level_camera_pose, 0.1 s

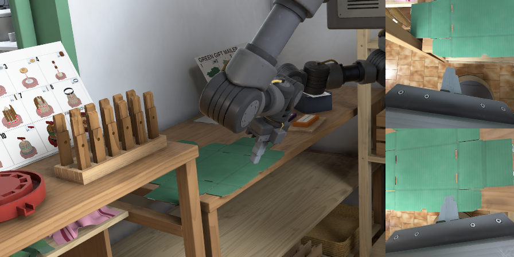R 170 527 1599, -41 90 14, 41 4 91, 0. L 118 505 1367, -40 89 21, 73 17 66, 0. Base. Camera 1331, -3 28 96, 100 10 0
R542632650459590514541504591000 L529626592460589521573517566000 B500500500

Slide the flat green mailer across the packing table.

R541631652451586515536504593000 L532624598455585525574521564000
